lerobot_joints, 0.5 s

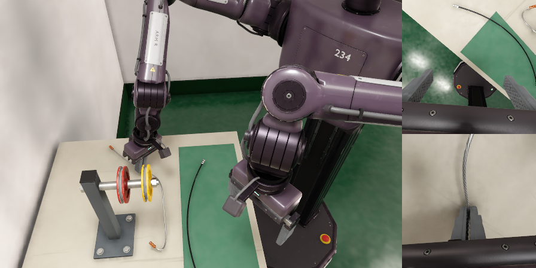R joints -65 140 33 101 -44 -2 47, 526 -294 24, 23 -9 -97, 96 17 21, 3. L joints 126 27 -111 94 -84 31 153, 497 123 266, 0 0 -100, 0 -100 0, 110. Torso joints 751. Camera 767 267 804, -45 -51 -73, -75 66 0
{"right_j1.pos": -64.9, "right_j2.pos": 140.2, "right_j3.pos": 33.0, "right_j4.pos": 100.9, "right_j5.pos": -44.4, "right_j6.pos": -2.5, "right_j7.pos": 46.8, "right_grip.pos": 3, "left_j1.pos": 125.6, "left_j2.pos": 26.8, "left_j3.pos": -111.5, "left_j4.pos": 94.1, "left_j5.pos": -83.9, "left_j6.pos": 30.8, "left_j7.pos": 152.9, "left_grip.pos": 100, "t1.pos": 751.1}

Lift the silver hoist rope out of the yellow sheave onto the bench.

{"right_j1.pos": -64.9, "right_j2.pos": 140.2, "right_j3.pos": 33.0, "right_j4.pos": 100.9, "right_j5.pos": -44.4, "right_j6.pos": -2.4, "right_j7.pos": 46.8, "right_grip.pos": 20, "left_j1.pos": 125.6, "left_j2.pos": 26.8, "left_j3.pos": -111.5, "left_j4.pos": 94.1, "left_j5.pos": -83.9, "left_j6.pos": 30.8, "left_j7.pos": 152.9, "left_grip.pos": 100, "t1.pos": 751.1}
